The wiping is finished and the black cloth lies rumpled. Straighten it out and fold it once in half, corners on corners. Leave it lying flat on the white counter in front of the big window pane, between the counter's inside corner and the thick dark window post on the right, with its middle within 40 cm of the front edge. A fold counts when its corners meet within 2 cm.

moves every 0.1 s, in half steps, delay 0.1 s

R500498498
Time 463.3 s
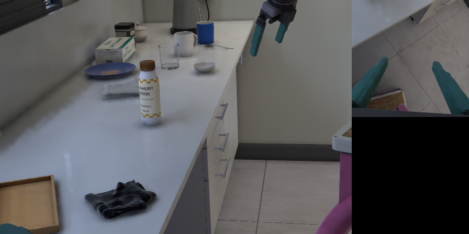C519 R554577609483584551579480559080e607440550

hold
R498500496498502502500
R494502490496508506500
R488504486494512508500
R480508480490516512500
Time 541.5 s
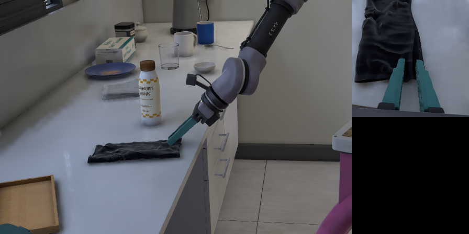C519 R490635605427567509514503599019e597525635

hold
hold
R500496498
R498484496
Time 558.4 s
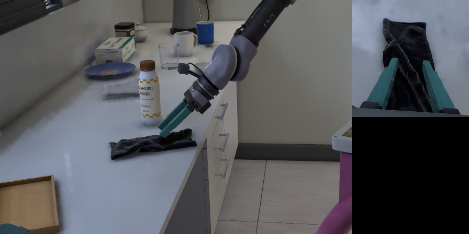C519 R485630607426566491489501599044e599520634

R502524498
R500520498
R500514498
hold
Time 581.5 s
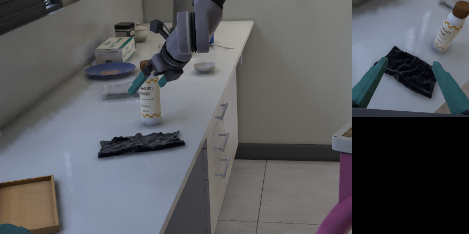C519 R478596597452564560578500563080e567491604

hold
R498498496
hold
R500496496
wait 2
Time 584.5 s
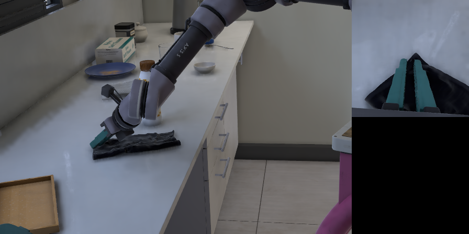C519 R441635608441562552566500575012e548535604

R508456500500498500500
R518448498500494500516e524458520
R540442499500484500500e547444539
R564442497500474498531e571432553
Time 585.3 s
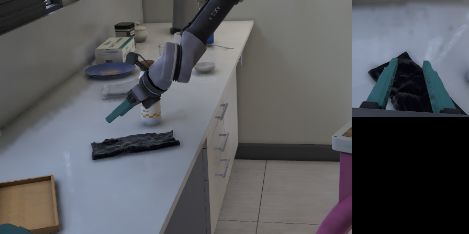C519 R457615607431563536546500589053e568513617

R580444497500468498500
R576444495498468500509
R566452495498472500500
R550464497500480498500
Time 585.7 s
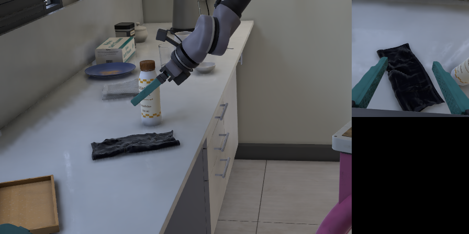C519 R474603606425563519524500597080e590499624

R526478496500488498500
hold
hold
hold
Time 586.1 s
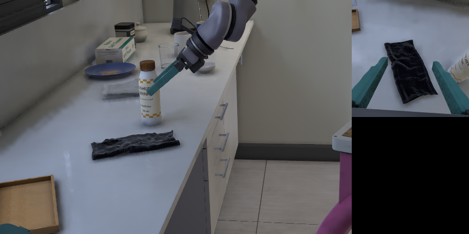C519 R481598605424564511514500599080e599494624

hold
hold
R500498498
hold
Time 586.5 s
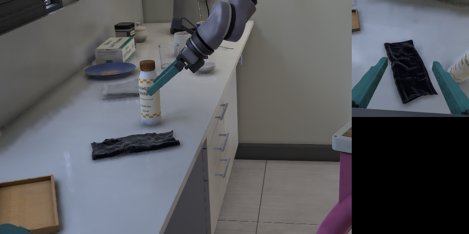C519 R481598605424564511514500599080e599494624

hold
hold
hold
hold
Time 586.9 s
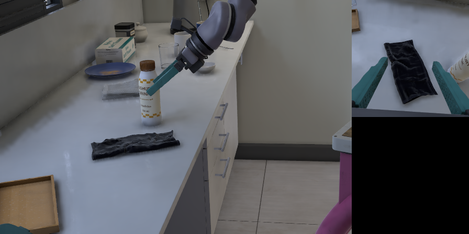C519 R481598605424564511514500599080e599494624

done
